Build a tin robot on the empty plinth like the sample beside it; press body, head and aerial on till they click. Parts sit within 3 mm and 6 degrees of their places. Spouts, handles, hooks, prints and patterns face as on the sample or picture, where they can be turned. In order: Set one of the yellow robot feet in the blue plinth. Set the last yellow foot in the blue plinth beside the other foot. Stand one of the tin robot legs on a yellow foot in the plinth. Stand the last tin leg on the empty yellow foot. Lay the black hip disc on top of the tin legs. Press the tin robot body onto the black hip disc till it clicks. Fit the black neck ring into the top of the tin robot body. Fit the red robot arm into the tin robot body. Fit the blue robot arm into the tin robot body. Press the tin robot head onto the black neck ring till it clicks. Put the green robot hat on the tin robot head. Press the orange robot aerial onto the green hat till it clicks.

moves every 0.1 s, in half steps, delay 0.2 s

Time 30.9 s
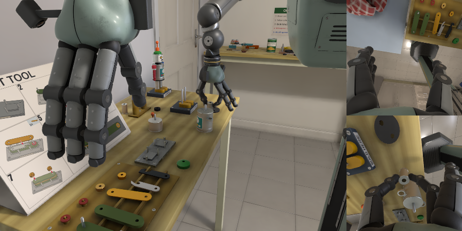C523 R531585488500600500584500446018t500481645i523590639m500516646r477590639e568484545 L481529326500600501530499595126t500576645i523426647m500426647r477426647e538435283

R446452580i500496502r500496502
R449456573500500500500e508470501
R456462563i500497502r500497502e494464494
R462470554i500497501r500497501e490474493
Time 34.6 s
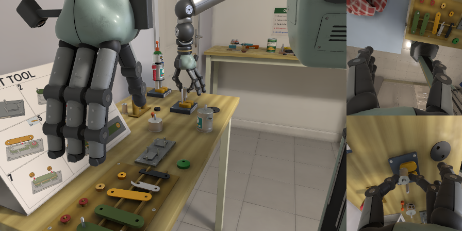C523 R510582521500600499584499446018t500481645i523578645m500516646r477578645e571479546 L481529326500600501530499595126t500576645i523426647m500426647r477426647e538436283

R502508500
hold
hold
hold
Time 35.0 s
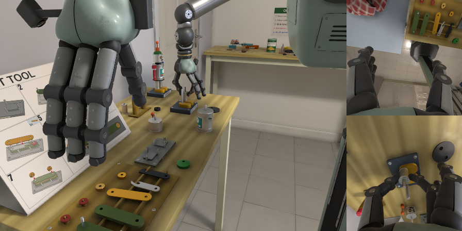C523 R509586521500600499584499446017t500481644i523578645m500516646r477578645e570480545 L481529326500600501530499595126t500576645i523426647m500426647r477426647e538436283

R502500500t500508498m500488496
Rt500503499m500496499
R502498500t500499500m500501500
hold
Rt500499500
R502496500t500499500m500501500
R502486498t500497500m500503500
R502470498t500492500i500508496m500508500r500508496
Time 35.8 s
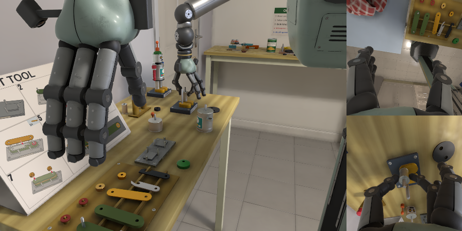C523 R509586521500600499584499446021t500480645i523578645m500518647r477578645e570480546 L481529326500600501530499595126t500576645i523426647m500426647r477426647e538436283

R502444500t500489500i500516491m500510500r500516491e508472501
R494428498500502500500t500490500i500517490m500510500r500517490e502466498
R461442489500514500500i500516490r500516490e465472484
R425466483500526500500t500497500i500510492r500510492
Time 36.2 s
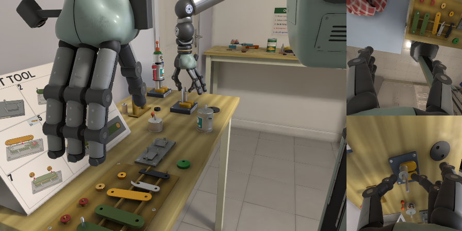C523 R509579521500600499584499446033t500474645i523584642m500524647r477584642e572477546 L481529326500600501530499595126t500576645i523426647m500426647r477426647e538436283

R405490477500538498500i500507494r500507494
R397504475502546498500
R397510475502550500500i500503498r500503498
R401508475502550502500
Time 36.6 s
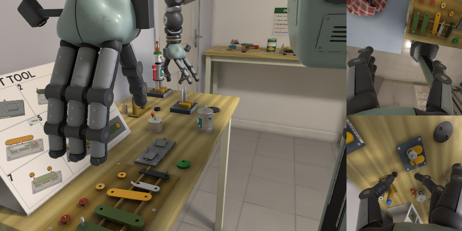C523 R495571518500600499573499432045t500468645i523600631m500531647r477599631e560473541 L481529326500600501530499595126t500576645i523426647m500426647r477426647e538436283

R403508475502550502500
R401508475502548502500
R401510477500548500500
R403512477500548500500e414526388
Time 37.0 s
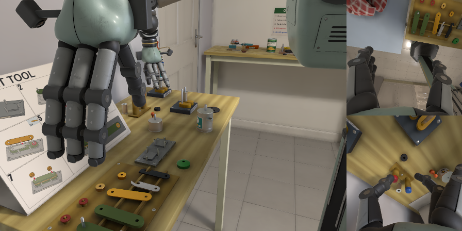C523 R472573512500600500542499409045t500468645i523603629m500531647r477603629e540477528 L481529326500600501530499595126t500576645i523426647m500426647r477426647e539436283

R419520482502542500500e424526380
R435528487504534502500e438540381
R462536493502524502500e464546409
R488538499502514502500
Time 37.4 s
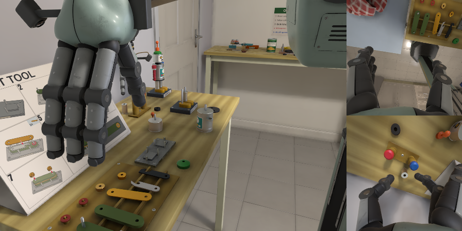C523 R451576507501600499508499400045t500468645i523603629m500531647r477603629e522483505 L481529326500600501530499595126t500576645i523426647m500426647r477426647e539435283

R502534504
R504524504500502502500
R504510502
hold
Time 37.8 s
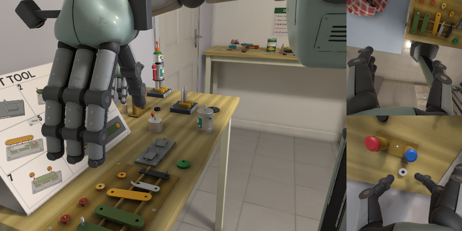C523 R446584506501600500496500400045t500468645i523603629m500531647r477603629e517491492 L481529325500600501530499595126t500576645i523426647m500426647r477426647e539436282

hold
hold
hold
hold
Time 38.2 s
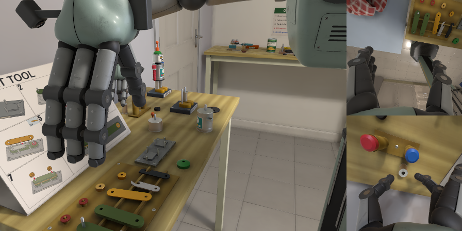C523 R445586506500600500496500400045t500468645i523603629m500531647r477603629e517492491 L481529326500600501530499595126t500576645i523426647m500426647r477426647e539436282

hold
R508500503
R510498503
hold
hold
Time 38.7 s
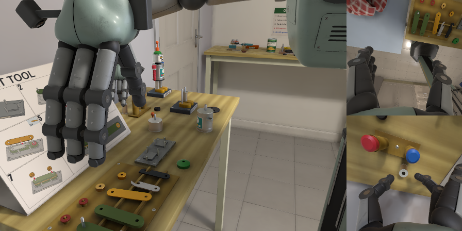C523 R446586506500600500496500400045t500468645i523603629m500531647r477603629e517492492 L481529326500600501530499595126t500576645i523426647m500426647r477426647e539436282

hold
R504514500t500502500m500498500
R502530500t500505500m500495500
R502532500
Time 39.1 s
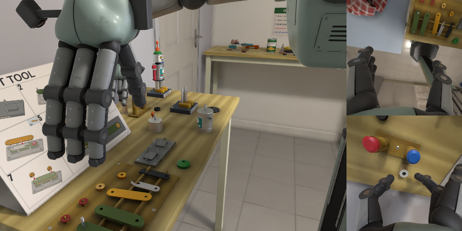C523 R446586506500600500496500400045t500468645i523603629m500531647r477603629e517491493 L481529326500600501530499595126t500576645i523426647m500426647r477426647e539436282

R504528500t500505500m500495500
R506520500t500505500m500495500
R506512500t500505500m500495500
Rt500505500m500495500
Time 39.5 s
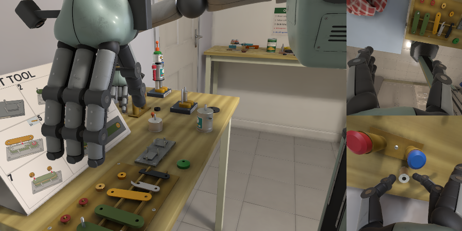C523 R445593506501600500496500400035t500473645i523603629m500526647r477603629e516498487 L481530325500600501530499595126t500576645i523426647m500426647r477426647e539436283

R506500500t500505500m500495500
Rt500505500m500495500
Rt500505500m500495500
Rt500505500m500495500
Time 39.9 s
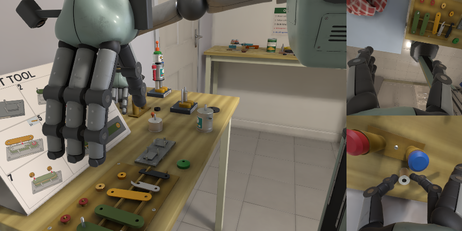C523 R445594507500600500496500400024t500478645i523603629m500520647r477603629e516500486 L481529326500600501530499595126t500576645i523426647m500426647r477426647e539436282

Rt500502499m500496498
R506494500t500505498i500498502m500490496r500498502
R506490500t500509496i500494505m500484493r500494505
R506482500t500510496i500492506m500484494r500492506
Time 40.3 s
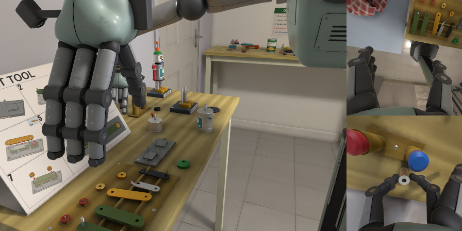C523 R445594506500600500496500400020t500480645i523602629m500518647r477602629e516500486 L481529326500600501530499595126t500576645i523426647m500426647r477426647e539436282

R508470501t500511496i500493506m500484494r500493506
R512448503500496500500i500494505r500494505
R518428501500490500500i500493505r500493505
R532416504500480500500
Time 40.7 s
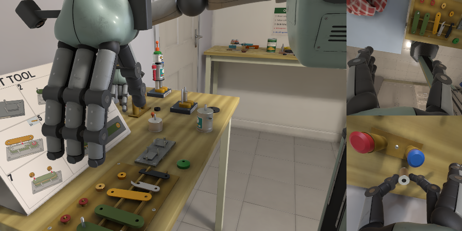C523 R445589506500600500496500400018t500481644i523595635m500517646r477595636e516497488 L481530326500600501530499595126t500576645i523426647m500426647r477426647e539436282

R548412505498474500500t500509497i500496502m500486495r500496502
R566420507498472500500t500508498m500488496
R580434508498470500500t500509497m500486495
R592450508500468500500t500510496m500484494e569438577
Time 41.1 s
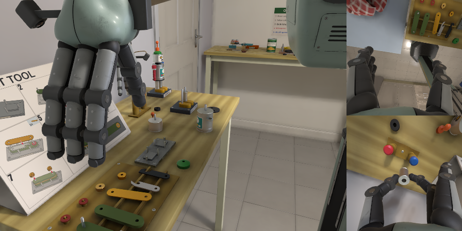C523 R452572507500600500512500401018t500481644i523585643m500517646r477585643e523481506 L481529326500600501530499595126t500576645i523426647m500426647r477426647e539436282

R598464509500470498500e572444567
R604476509498470498500e574464563
R604488509498470498500
R601500511498470498500
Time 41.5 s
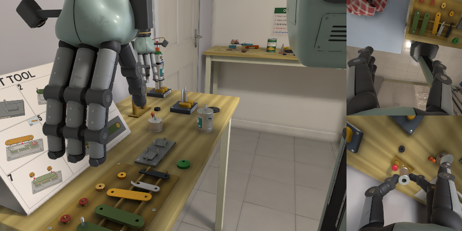C523 R472562509499600501534501406018t500481644i523584643m500517646r477584643e539467524 L481529326500600501530499595126t500576645i523426647m500426647r477426647e539436282

R599508511498472498500t500508497m500486495
R590514510498476500500t500507498m500488496
R578518507500480500500t500503499m500493498
R562518506500488498500i500506496r500506496
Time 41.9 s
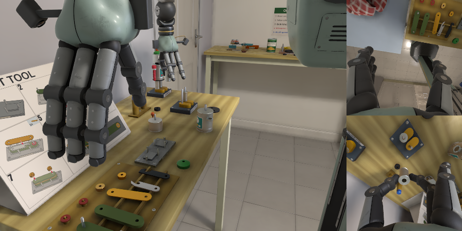C523 R494562512500600500553500415018t500481644i523584643m500517646r477584643e556465537 L481529326500600501530499595126t500576645i523426647m500426647r477426647e538436283

R546518505500494498500t500504499i500507495r500507495
R526516502i500508495r500508495
R512512501
R506506500
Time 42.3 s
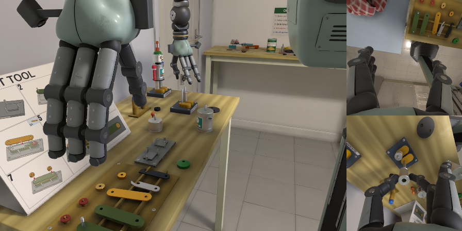C523 R505566513500600500560500420019t500480645i523585642m500517647r477585643e567468543 L481529326500600501530499595126t500576645i523426647m500426647r477426647e538436283

hold
hold
hold
hold
hold
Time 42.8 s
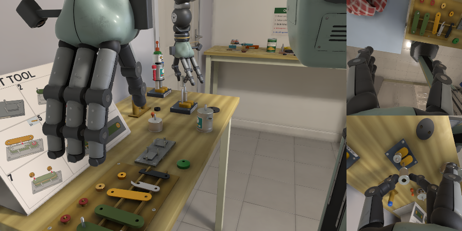C523 R507568513500600500560500420019t500480645i523592638m500517647r477592638e568469543 L481529326500600501530499595126t500576645i523426647m500426647r477426647e538435283

hold
R498500500
hold
hold
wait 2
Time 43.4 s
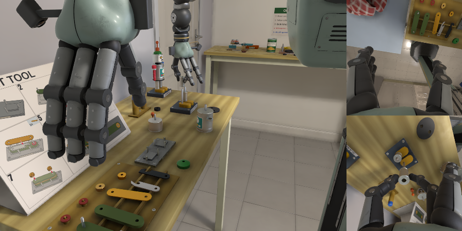C523 R506568513500600500560500420019t500480645i523592638m500517647r477592638e567469543 L481529326500600501530499595126t500576645i523426647m500426647r477426647e538436283

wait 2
R502500500500498502500
R502502500
R504504500500500502500e498496498
R506506500
R504506498500500502500
R504508500
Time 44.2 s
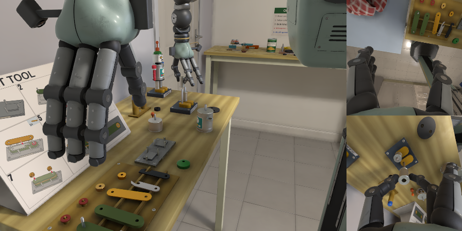C523 R506569513499600500561500421019t500480645i523592638m500517647r477592638e568469543 L481529326500600501530499595126t500576645i523426647m500426647r477426647e538436283

R504508500
R502510500
R502508500
R502502500
